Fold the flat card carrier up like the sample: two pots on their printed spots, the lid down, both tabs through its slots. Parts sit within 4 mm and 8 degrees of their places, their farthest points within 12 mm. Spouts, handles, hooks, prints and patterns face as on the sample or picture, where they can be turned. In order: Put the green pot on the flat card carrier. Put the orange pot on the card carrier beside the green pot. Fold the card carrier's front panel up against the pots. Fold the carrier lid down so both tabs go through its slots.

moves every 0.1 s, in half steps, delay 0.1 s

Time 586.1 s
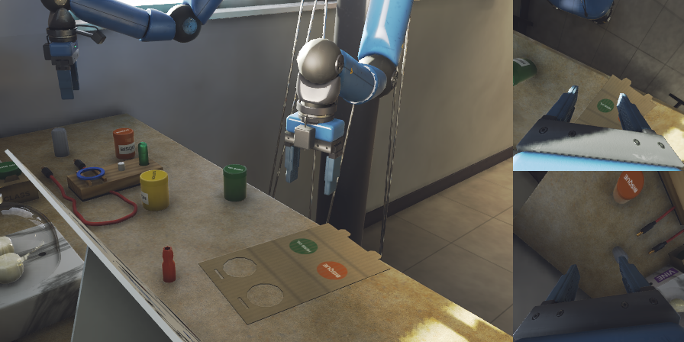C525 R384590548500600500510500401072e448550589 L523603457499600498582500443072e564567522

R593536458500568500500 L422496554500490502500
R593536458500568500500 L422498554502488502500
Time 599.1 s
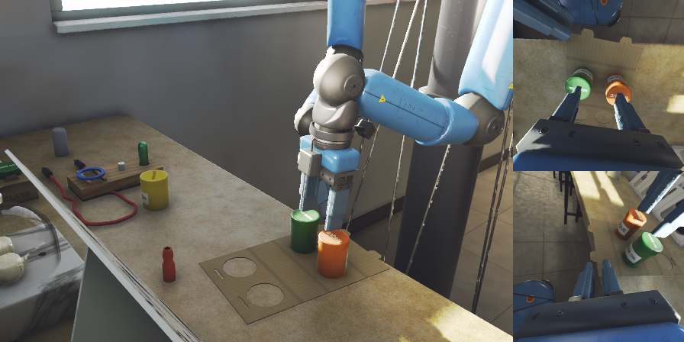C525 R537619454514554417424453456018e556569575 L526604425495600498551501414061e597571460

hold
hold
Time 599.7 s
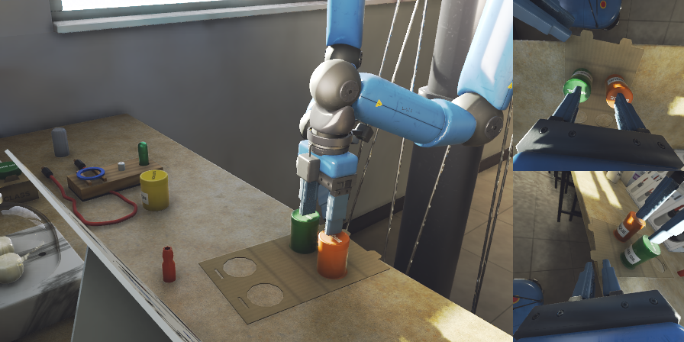C525 R537621453508549413431440460018e555569577 L526606425498600499551500414061e596570460

R496506499488500520500 L500512500
R491504495495500509500 L500514500
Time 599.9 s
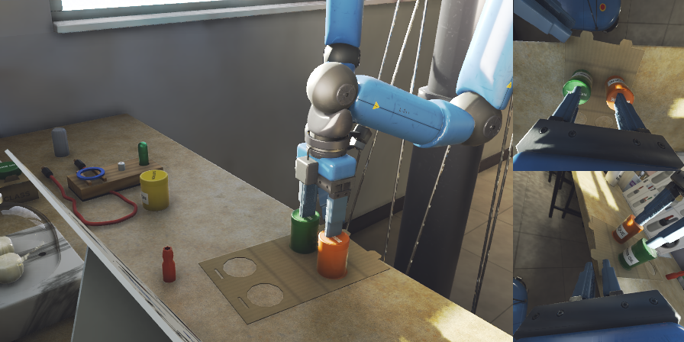C525 R537622454503545411438431463018e554568578 L526607425499600500551500414061e596570459

R489502491497500504500 L500516500
R489500491 L500516500502500500500
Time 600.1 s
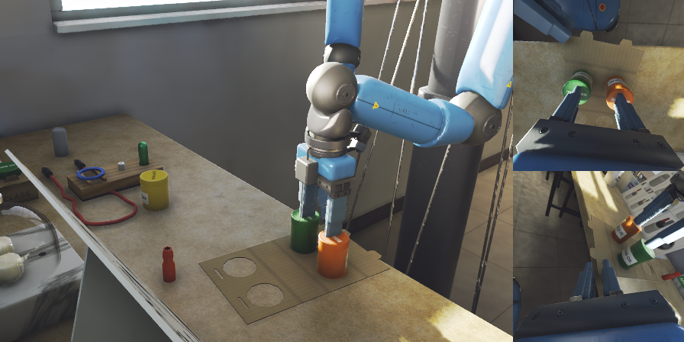C525 R536622453502544410439429464018e554568578 L526607425499600499551500414061e595570459

R491496495
R496490497504500498500
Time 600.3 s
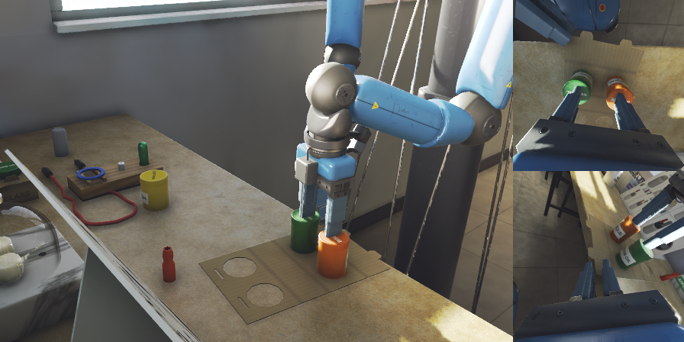C525 R535622452502543410440428465018e554569577 L526607425500600500551500414061e595570459

R496486497505500493500
R495484495507500489500
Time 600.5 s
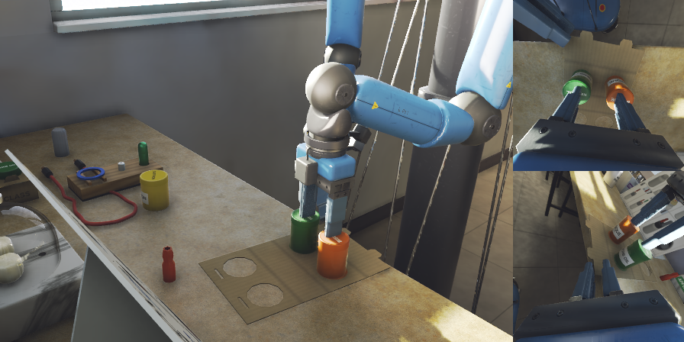C525 R535621452502544410439430464018e555569577 L526607425500600500551500414061e595570459

R493486495508500487500
R491486493510500483500
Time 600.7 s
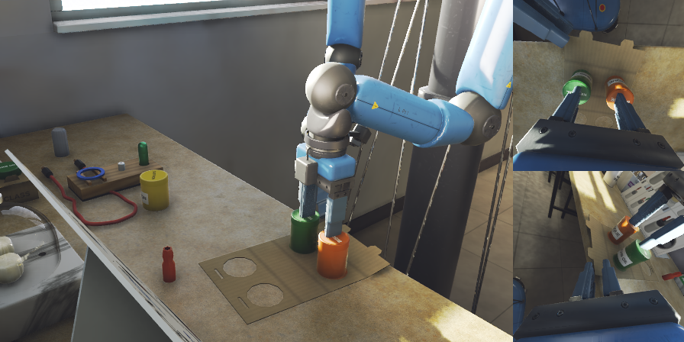C525 R535619452505546412436434462018e555569577 L526607425500600500551500414061e595570459

R489484493512502480500
R487484492511502478500
